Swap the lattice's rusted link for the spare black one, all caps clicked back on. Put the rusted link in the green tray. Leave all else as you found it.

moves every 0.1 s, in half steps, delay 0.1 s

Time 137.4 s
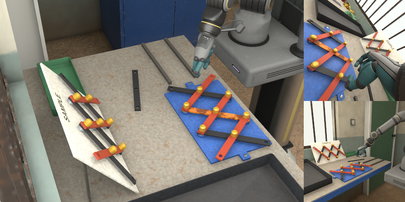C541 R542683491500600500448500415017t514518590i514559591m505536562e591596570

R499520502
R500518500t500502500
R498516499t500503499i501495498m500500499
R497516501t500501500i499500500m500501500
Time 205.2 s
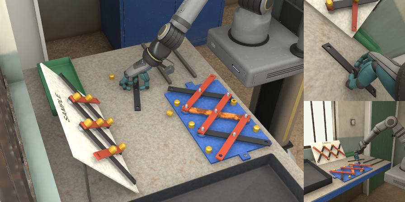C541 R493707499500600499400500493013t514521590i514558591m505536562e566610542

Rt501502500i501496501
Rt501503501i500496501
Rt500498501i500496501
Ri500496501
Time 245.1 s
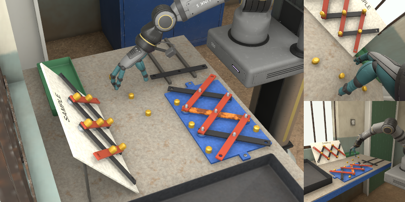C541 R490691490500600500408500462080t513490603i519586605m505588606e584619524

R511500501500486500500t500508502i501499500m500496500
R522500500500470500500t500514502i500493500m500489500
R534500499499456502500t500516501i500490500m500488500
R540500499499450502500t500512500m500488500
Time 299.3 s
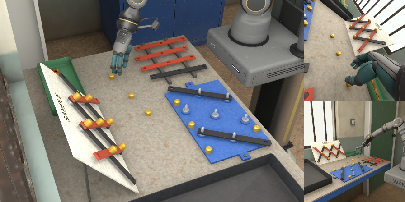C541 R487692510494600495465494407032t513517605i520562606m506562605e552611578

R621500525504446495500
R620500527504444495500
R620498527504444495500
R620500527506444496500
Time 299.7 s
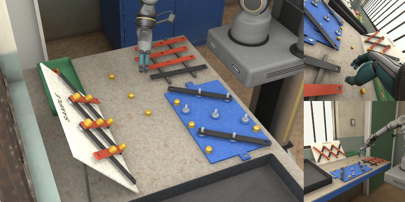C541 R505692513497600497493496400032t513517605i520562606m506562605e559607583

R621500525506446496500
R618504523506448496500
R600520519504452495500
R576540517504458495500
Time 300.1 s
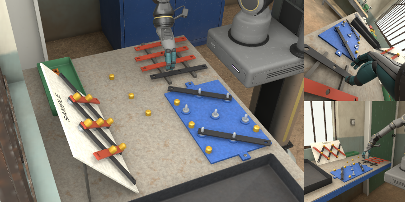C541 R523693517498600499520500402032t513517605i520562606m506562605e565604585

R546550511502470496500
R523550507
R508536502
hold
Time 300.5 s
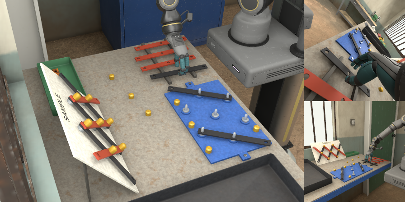C541 R529700518500600500532500405032t513517605i520562606m506562605e561606587

hold
hold
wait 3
R498498504t500506500i500494500m500495500
R496498505500502500500
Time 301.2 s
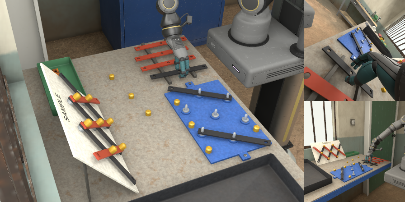C541 R529701518500600500533500405030t513518605i520561606m506561605e560607587

Ri500494500m500495500
R496500503t500505500i500493500m500495500
Rt500504500i500494500m500495500
Rt500504500i500493500m500495500
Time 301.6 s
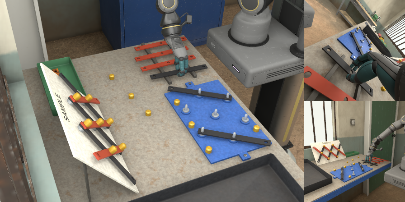C541 R528701518500600500532500405017t513524605i520553606m506554605e560607587

Rt500500499i500499499m500495500
Rt501509498i499495498m500497499
Rt502518494i498492497m499495497
Rt502524491i498488496m499492495
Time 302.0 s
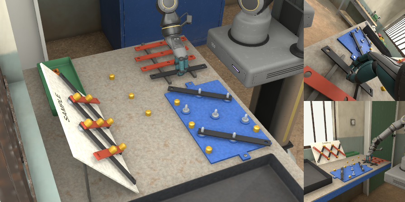C541 R528701518500600500532500405014t513525605i520552605m506552605e560607587

hold
Rt502521492m499491496
hold
hold
Rt504521492
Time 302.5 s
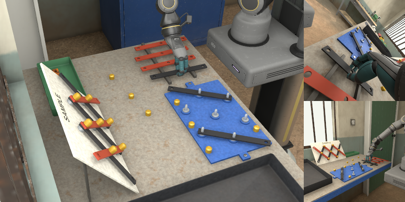C541 R528701518500600500532500405013t512526604i520552606m505553605e560607587

hold
hold
hold
hold
Rm500491496
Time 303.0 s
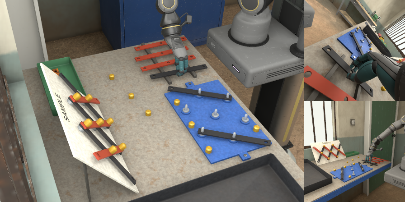C541 R528701518500600500532500405013t513526604i520552606m504552605e560607587

hold
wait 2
R500484500
R501466498500502500500
R506446487500508500500
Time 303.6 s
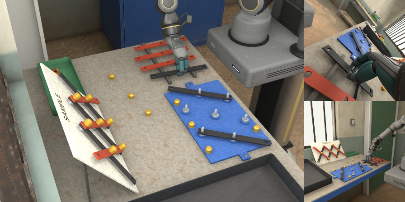C541 R528700518500600500532500405013t514526604i520552606m505552605e562606587

R515438469500518500500
R528450436501526498500
R542468407500534500500
R554486382500538500500
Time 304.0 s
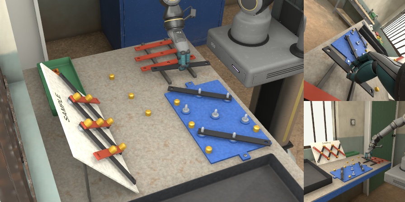C541 R531692513500600500523500403013t514526604i520552606m505552605e569602582

R560494371500540500500
R561498368500540500500
R562500366498540499500
R561498368498540499500
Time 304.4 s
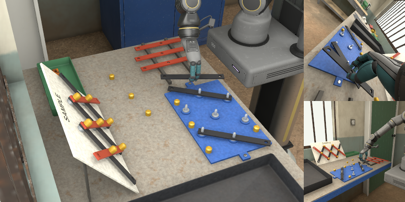C541 R539691494500600501503501400013t514526604i520552606m505552605e572600572

R559498373497538501500
R552496387497534501500
R544498404497528501500
R533502427
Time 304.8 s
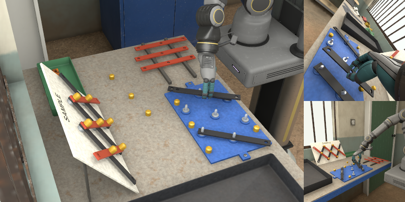C541 R548691476501600501483501401013t514526604i520552606m505552605e575600560

R522506449499510502500
R514508471
hold
hold
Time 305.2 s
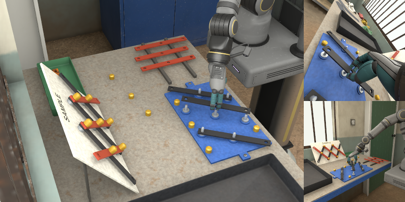C541 R552692468500600501478501403013t514526604i520552606m505552605e576601554

hold
hold
hold
R497506501498498495500
R497510501497496492500
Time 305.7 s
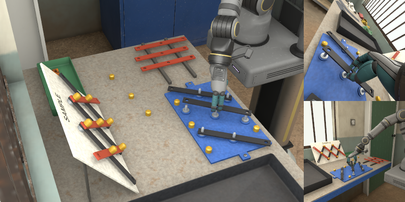C541 R552693467500600500478500403013t514526604i520552606m505552605e576601554

R495510502
R497506501
R499504502
R499506502
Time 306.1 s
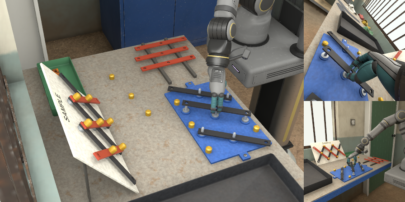C541 R551694467503600499479500402013t514526604i520552606m505552605e573602554

R499508502
R499508502
R499506502
hold
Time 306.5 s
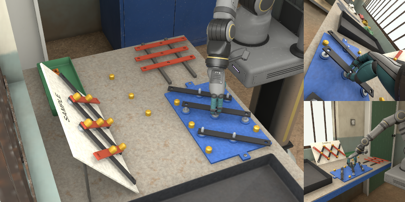C541 R552696467503600499479500402013t514526604i520552606m505552605e572602554

hold
hold
R500504500
R500508500
R500512500
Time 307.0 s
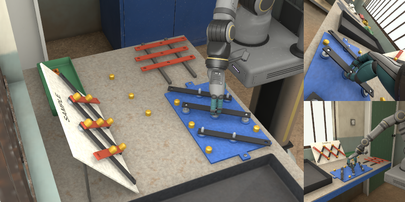C541 R552696467503600499479500402013t514526604i520552606m505552605e572603553

R497514501
R497516501
R499514502
R499510502
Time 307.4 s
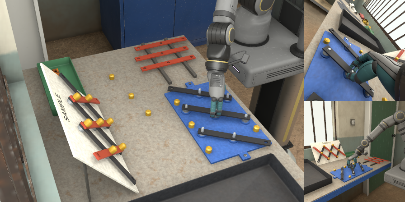C541 R552699467503600499479500402013t514526604i520552606m505552605e571603552

hold
hold
hold
hold
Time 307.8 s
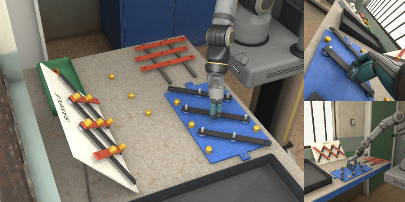C541 R552700467503600499479500402013t514526604i520552606m505552605e570604552

Rt501511497i499494498m500495498
Rt499500500i500499500m500499500
Rt500499500i500501500m500501500
Rt500499500i500502500m500502500
R499500502t500499500i500503500m500503500
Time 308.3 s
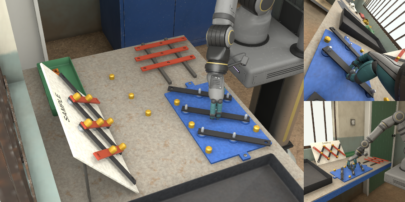C541 R552700467503600499479500402018t513523605i520554606m505554605e570604552

Rt500498500i500503500m500503500
Rt500493500i500508500m500507500
Rt500494500
Ri500505499
Ri500501499
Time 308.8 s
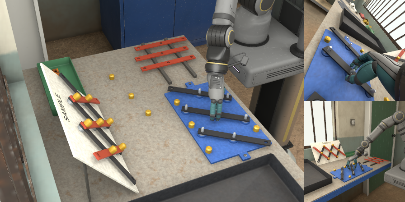C541 R552700467503600499479500402030t513518605i520561606m505561605e570604552

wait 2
R500488500
R499472502500504500500
R496458505500514500500
R492454512500528500500
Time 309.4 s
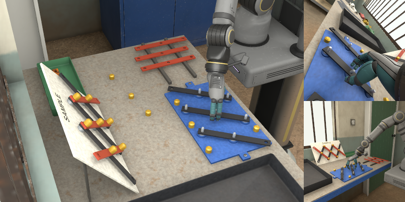C541 R552698467503600499478500402031t513517605i520561605m505561605e572602553

R487460523501542498500
R481472535501550498500t499500500
R477484544500554500500
R474492550500554500500
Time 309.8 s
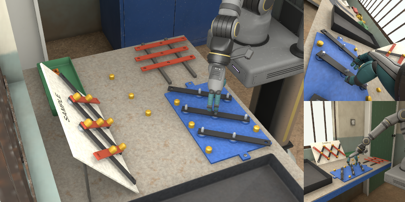C541 R550693471504600499459501409032t513517605i520561605m505561605e582599555

R474494550500554500500
R473496551500554500500
R471496551502554501500
R471498551502556501500
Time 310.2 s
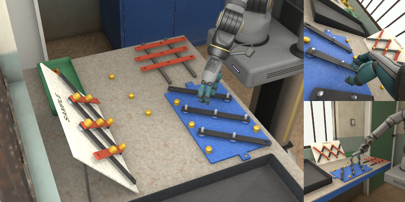C541 R547692478503600499436501423032t512517605i520561605m505561605e589598557

R471498551502556501500
R471498551500556500500
R471500551500554500500
R473500551500554500500
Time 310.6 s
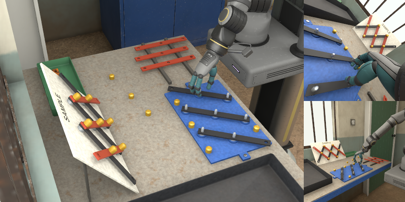C541 R543692486503600499417501445032t512517605i520561605m505561605e590597559

R473500551502554501500
R473500551502554501500
R473500551502554501500
R473500551502554501500
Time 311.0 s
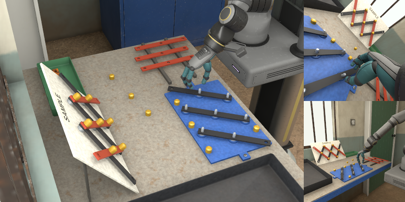C541 R539692493502600498405502470032t512517605i520561605m505561605e590597560

R473498551502554501500
R473498551502554501500
R473500551502554501500
R473500551502554501500
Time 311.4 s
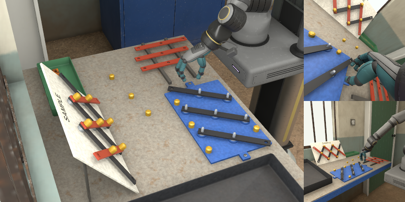C541 R535692501501600498400501498032t512517605i520561605m505561605e590597560

R473500551500554500500
R474500550500554500500
R474500550501554498500
R473500551503554499500
